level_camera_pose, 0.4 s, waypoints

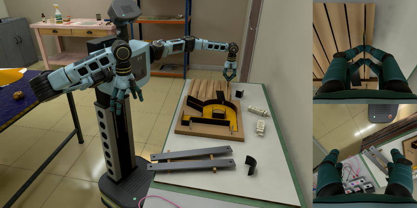R -134 468 816, 0 100 0, 63 0 77, 112, tips 19 -66 131, 19 66 131, -19 66 131, -19 -66 131. L 498 692 1533, 0 100 0, 97 0 -25, 0, tips 19 5 131, 19 -8 131, -19 -7 131, -19 6 130. Base. Camera 794, -2 50 86, 100 3 0
R466617454500600500563500577112t500500500i500500500m500500500r500500500 L625673633500600500597500475000t500500500i500500500m500500500r500500500 B500500500

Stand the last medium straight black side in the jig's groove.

L617660623500600500592500460000t500488493i500518490m500518490r500484491
